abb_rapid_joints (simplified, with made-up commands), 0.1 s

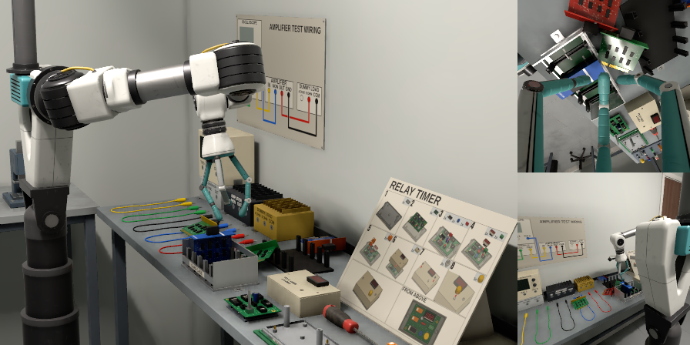R joints 108 43 -113 118 -93 87 -45, 415 -182 142, 7 -24 -97, 47 -85 25, 49, tips 0 -31 199, 27 15 199, 27 -15 165. Torso joints 423. Base. Camera -434 -2036 676, 44 87 -21, 89 -45 0
MoveAbsJ [107.5,42.6,-113.2,117.6,-92.5,86.5,-45.3], v10, fine, tool0;
g_MoveTo 49.3;
Set_thumb [0.0,-31.4,199.2];
Set_index [26.9,15.4,199.2];
Set_middle [27.0,-15.1,165.1];
Set_torso [422.5];
Set_base [0.0,0.0,0.0];

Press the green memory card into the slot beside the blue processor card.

MoveAbsJ [107.6,42.9,-113.1,117.6,-93.3,86.2,-41.7], v50, fine, tool0;
g_MoveTo 49.2;
Set_thumb [0.0,-31.2,199.2];
Set_index [27.0,15.3,199.2];
Set_middle [26.9,-15.0,165.0];
